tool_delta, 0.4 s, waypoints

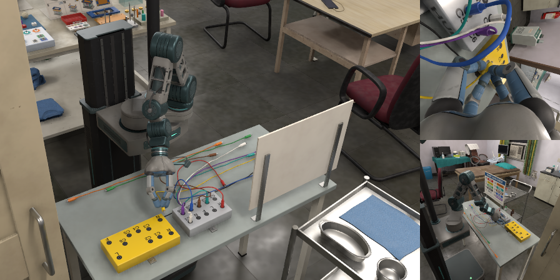R -113 1207 1250, 7 64 -76, -67 -54 -51, 17, tips 0 -24 158, 8 0 157, 0 12 159, -9 0 157. Base. Camera 1289, 3 60 80, 100 -5 0

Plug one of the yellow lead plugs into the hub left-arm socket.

R536500476515497517483t500520490i474500482m500470480r525500483 B500500500
